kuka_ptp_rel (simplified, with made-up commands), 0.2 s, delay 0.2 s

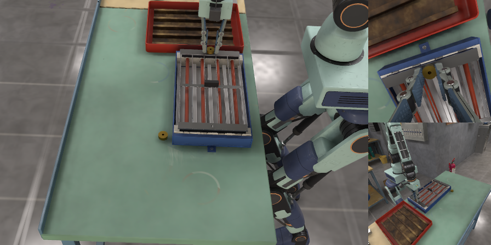R joints 10 21 -8 129 6 30 71, 379 -105 78, 0 0 -100, -100 6 0, 24. Torso joints 329. Base. Camera 476 982 941, -2 -66 -75, -100 -2 4

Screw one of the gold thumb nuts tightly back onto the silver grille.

PTP_REL {A1 -1.54, A2 0.09, A3 -1.73, A4 0.01, A5 1.24, A6 0.05, A7 5.78}
GRIP(13.2)
